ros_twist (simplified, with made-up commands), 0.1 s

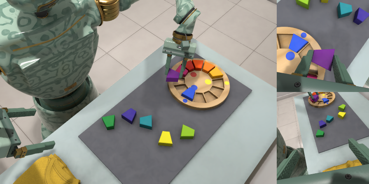R 444 -187 1012, 8 77 -63, 100 -6 5, 110. L 465 302 867, 27 -41 -87, -84 -55 0, 43. Base. Camera 825 -171 1600, -43 36 -83, 64 77 0

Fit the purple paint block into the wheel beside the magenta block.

right_twist: {linear: {x: 0.000, y: 0.000, z: 0.000}, angular: {x: 0.00, y: 0.00, z: 0.00}}
right_gripper: {position: 0.110}
left_twist: {linear: {x: -0.002, y: 0.113, z: -0.042}, angular: {x: 0.01, y: 0.02, z: 0.59}}
left_gripper: {position: 0.035}
cmd_vel: {linear: {x: 0.000, y: 0.000}, angular: {z: 0.00}}
